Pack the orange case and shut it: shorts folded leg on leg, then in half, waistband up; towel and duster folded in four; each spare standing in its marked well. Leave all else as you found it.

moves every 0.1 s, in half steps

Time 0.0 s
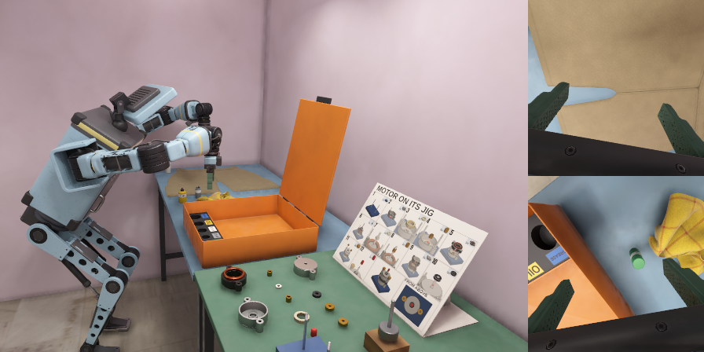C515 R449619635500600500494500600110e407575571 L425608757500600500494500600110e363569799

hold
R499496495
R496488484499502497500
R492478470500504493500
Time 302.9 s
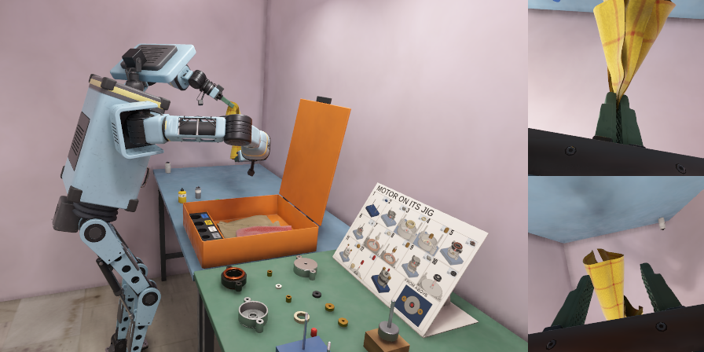C515 R480601685464537586408500462059e481549570 L466544729582557508490500599003e351510755

R503488495519502506500 L501458498
R501486494521502507500 L500454496e503498499
R501486494521502507500 L500452496
R502484497521502507497 L501452498
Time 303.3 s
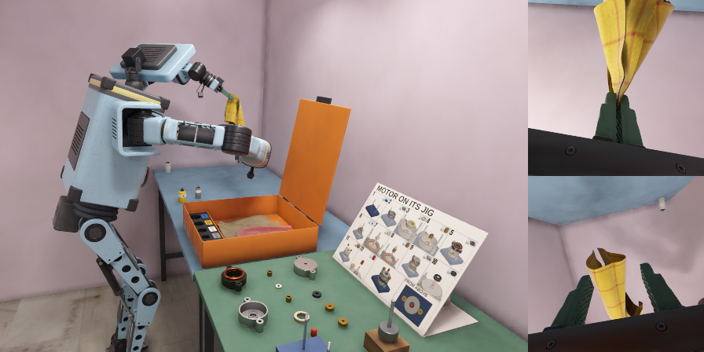C515 R481597684464522591407501463059e480557565 L466534729582557508490500599003e351508755

R502486497523502508500 L499454497
R504482498523502508500 L500454496500502500500
R502484497521502507500 L501454494
R501484498521502507500 L500456496e509500496
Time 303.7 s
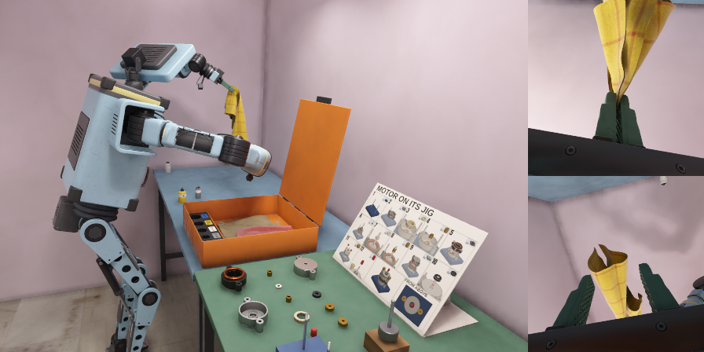C515 R482594683465505593406501465056e478566563 L466524728582557508490500600003e352506753

R501482498523502508500 L500458496
R503484499523502508497 L500462496
R503480499521502507500 L500458493
R501482498521502507500 L500462493
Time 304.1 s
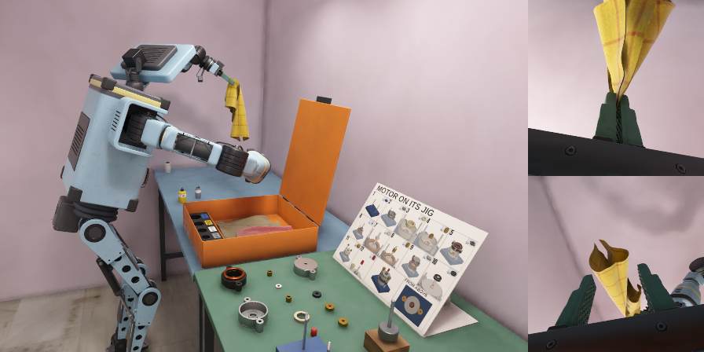C515 R482590683466488593406501466053e476574562 L466515727582557508491500600003e354505751

R501482498523502508500 L501462494
R501484498523502508500 L502464492
R501482498521504507500 L502466492
R501480498521504507497 L500466493
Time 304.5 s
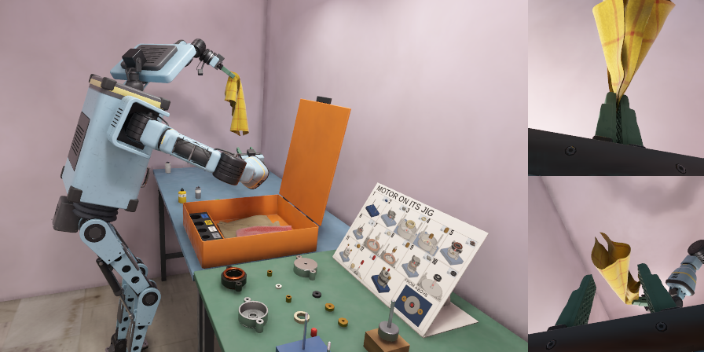C515 R483586682470471591405501468053e474581563 L467507726582557508490500600003e355502749

R500480500521502507500 L500468491
R502482501521502507500 L500470491e515498495
R502482501523502508500 L500472491e520506498
R501482503524502507500 L501472489
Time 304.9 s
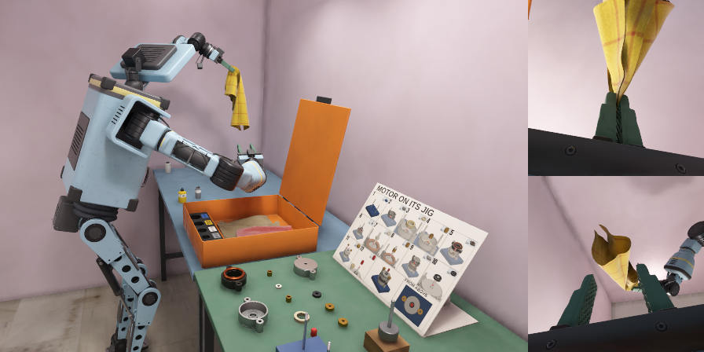C515 R483582682473455585405500470050e472587565 L466500724582557508491500600003e358501747

R500484504522502506500 L502474488
R500476507522502506500 L501468482
R499480511522504506500 L500474479
R498482515521504507500 L501476478
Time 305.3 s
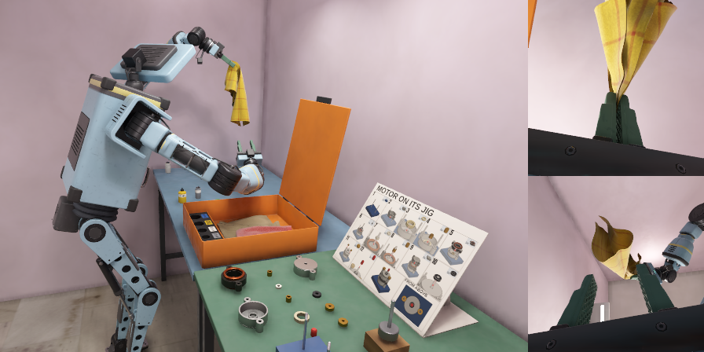C515 R483578684477440577404501472050e470593571 L467494720582557508490500600003e361499744

R497480517521502507500 L502476476
R496478519522502506500e491514543 L503476474e522496485
R497478521522504506500 L502476471e522498485
R498478524522504506500 L502480471
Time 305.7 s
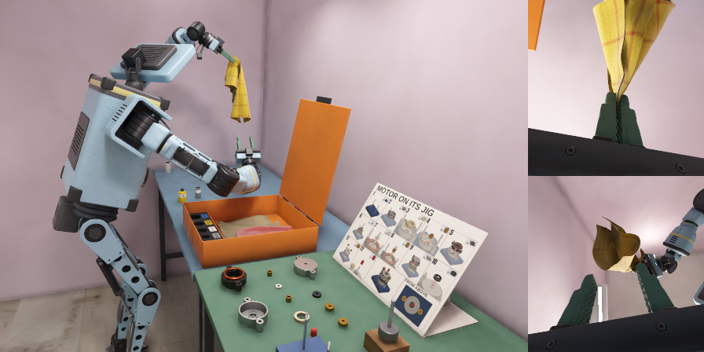C515 R482573688482428566403501474050e467597580 L467489715582557508490500600003e364497740

R496480523522502506500 L503480470
R496476523522502506500 L503478467
R494480527522502506500 L501480466
R494480527522504506500 L503482467
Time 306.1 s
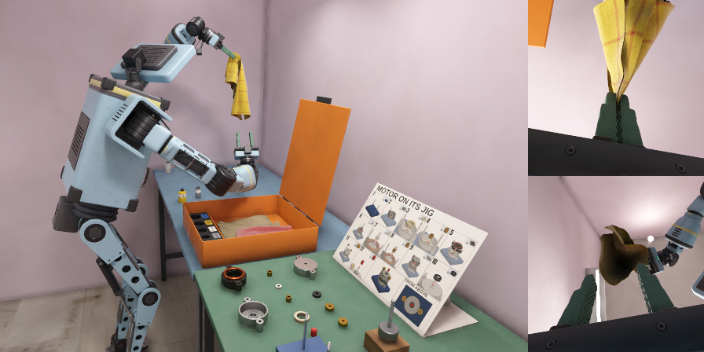C515 R482569693486417554403501476050e464600592 L468485708582557508490500600003e367494736

R495480525519502506500 L503486470e522498482
R497482521516502504500 L501488473e521500487
R497488517511502504500 L503492479
R498490512508502502500 L502492485
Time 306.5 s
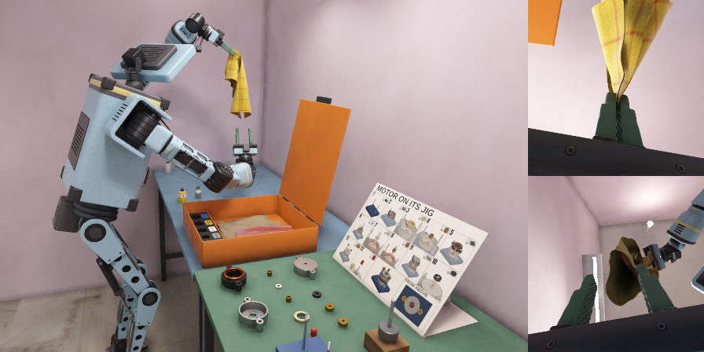C515 R481565698490410543403500478050e460600603 L469482702582557508490500600003e370493732

hold
R501496503502500501500 L499498497
hold
R500500500
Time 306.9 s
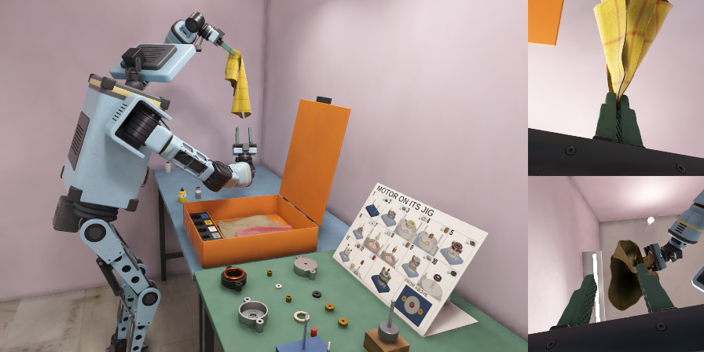C515 R481564699491410542402500478050e459600605 L469482701582557508490500600003e371493732

hold
hold
hold
hold
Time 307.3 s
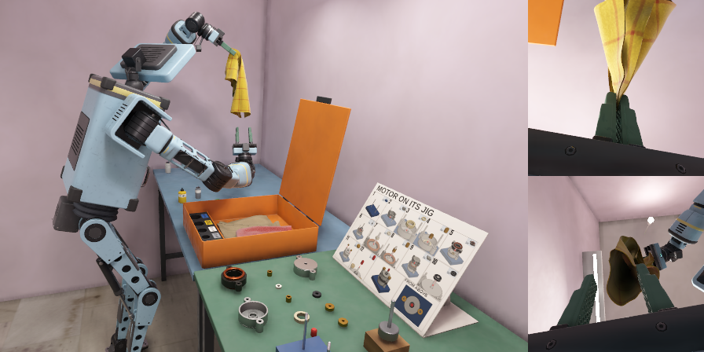C515 R481564698491410542402500478050e459600604 L469482701582557508490500600003e371493732

hold
hold
hold
hold
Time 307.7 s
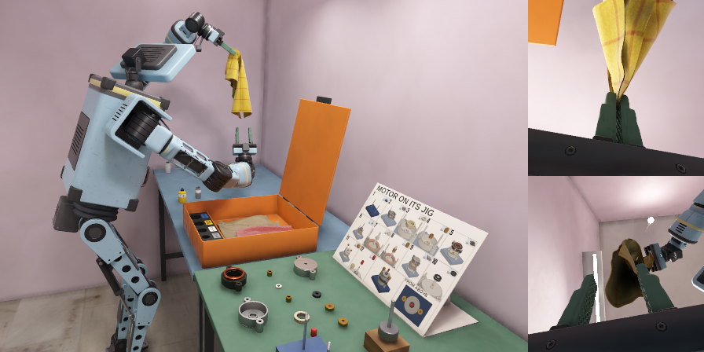C515 R481564698491410542402500478050e459600604 L469482701582557508490500600003e371493732

hold
hold
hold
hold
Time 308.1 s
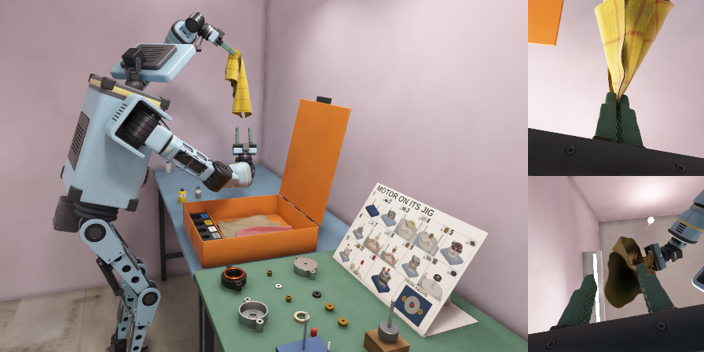C515 R481564698491410542402500478050e459600604 L469482701582557508490500600003e371493732

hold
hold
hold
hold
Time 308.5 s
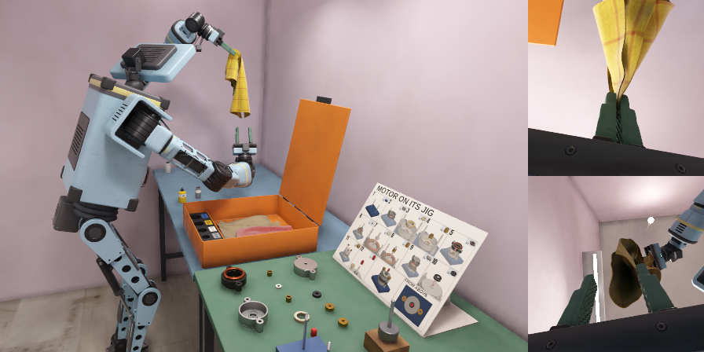C515 R481564698491410542402500478050e459600604 L469482701582557508490500600003e371493732

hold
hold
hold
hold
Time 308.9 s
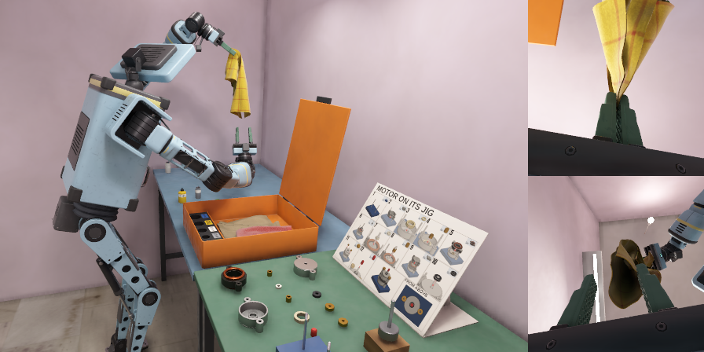C515 R481564698491410542402500478050e459600604 L469482701582557508490500600003e371493732

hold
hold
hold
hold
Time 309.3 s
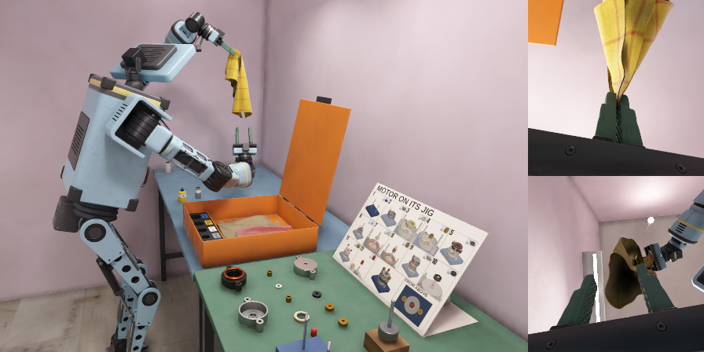C515 R481564698491410542402500478050e459600604 L469482701582557508490500600003e371493732

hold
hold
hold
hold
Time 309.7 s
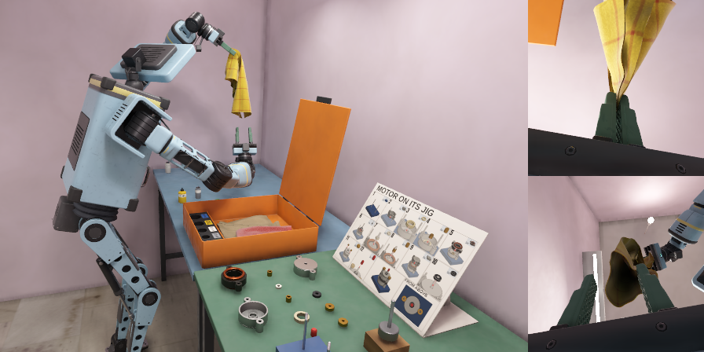C515 R481564698491410542402500478050e459600604 L469482701582557508490500600003e371493732

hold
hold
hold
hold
R498498499500504500503
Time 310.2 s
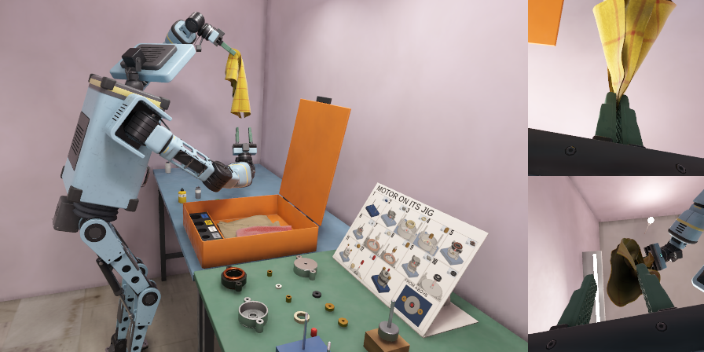C515 R481564698491410542402500478050e459600604 L469482701582557508490500600003e371493732

R497496501500506500505
R496492500500510500500
R494488499501514498505
R496486500500518500500
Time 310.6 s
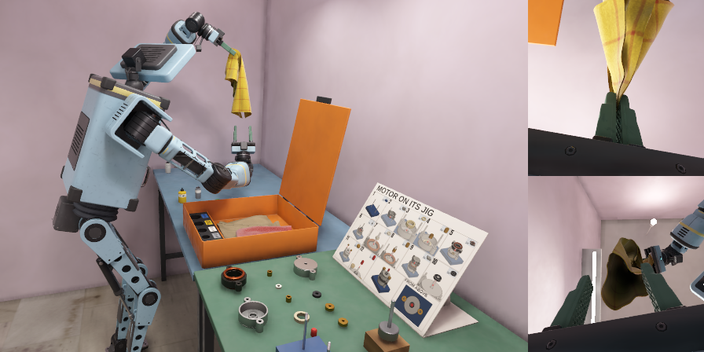C515 R480562698494409542401500487060e459601603 L469482701582557508490500600003e371493732

R495482501500520500505
R494480503500522500500
R496480502500522500504
R497480505500522500500
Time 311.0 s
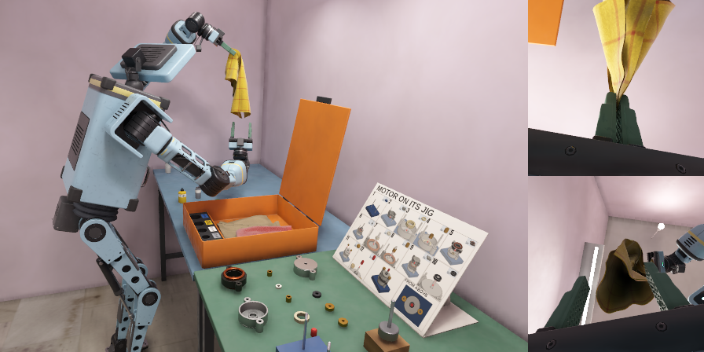C515 R479558699501409542400500503069e457604601 L469482701582557508490500600003e371493732

R499478506501520498500
R499476506500514500500
R500474509500508500500
R500474512
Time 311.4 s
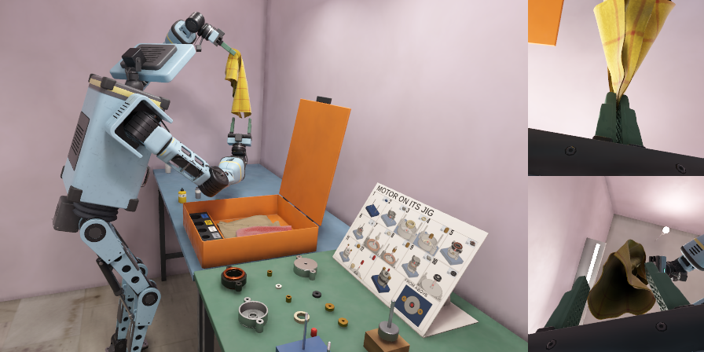C515 R478553701505409542401500513069e456605603 L469482701582557508490500600003e371493732

R502472513
R502474513
R500476512
R501482510
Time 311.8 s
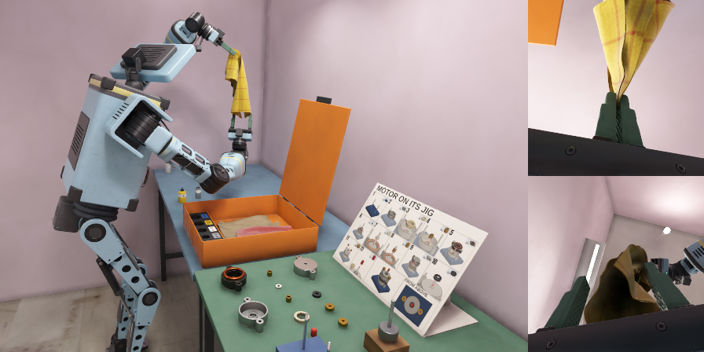C515 R479547703505409542401501513069e456603605 L469482701582557508490500600003e371493732

R503488506e509490505
R502494504
hold
hold
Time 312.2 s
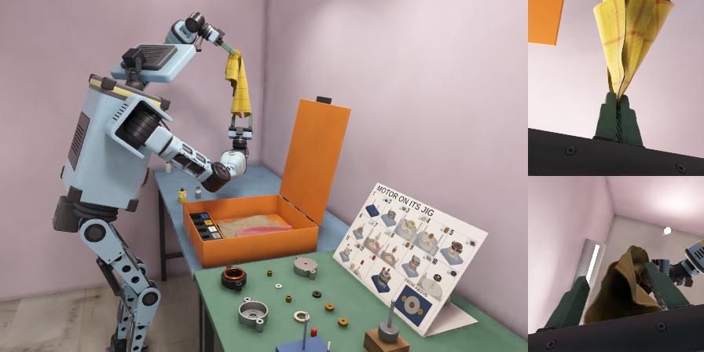C515 R479546704505409542401500513069e457602606 L469482701582557508490500600003e371493732

hold
hold
R500500500500502500500
R502500501501504498496
R502500501499506497500
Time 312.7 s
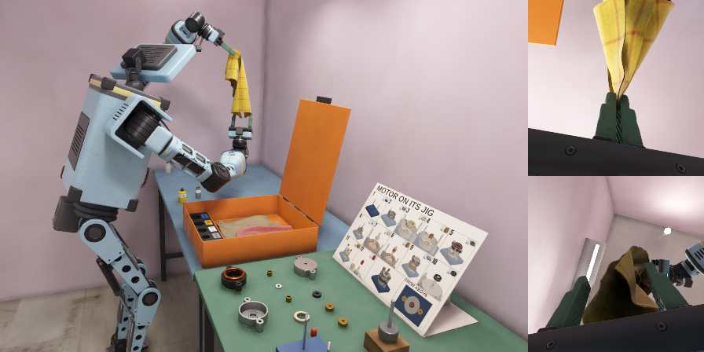C515 R479546704505409542401501514065e457602606 L469482701582557508490500600003e371493732

R502498501499506497497
R503500499499506497500
R502500501499506497497
R502500501499506497500
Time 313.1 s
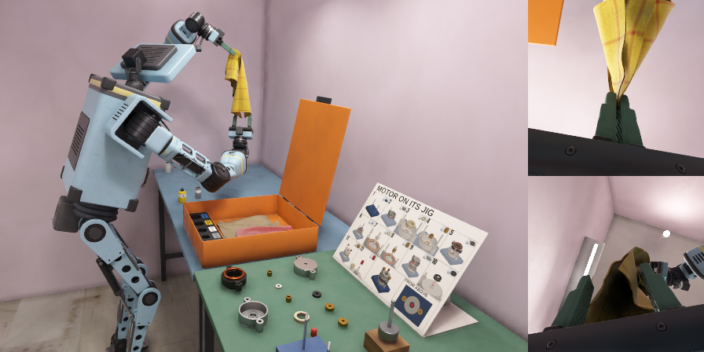C515 R480546704505409542402503519059e457602607 L469482701582557508490500600003e371493732

R500500500499506497497
R500500500499506497500
R502500501499506497497
R502498501500506496500
